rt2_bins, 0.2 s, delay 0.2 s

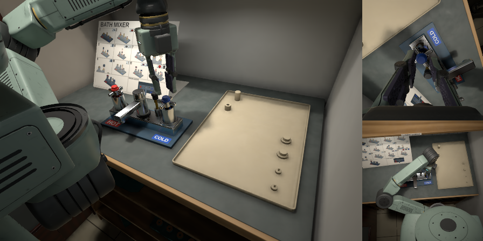R 532 60 167, 0 0 -100, -90 43 0, 26. Base. Camera 190 -288 403, 61 53 -59, 61 -79 -9

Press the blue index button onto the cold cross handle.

0 108 105 130 128 128 128 101 128 128 128
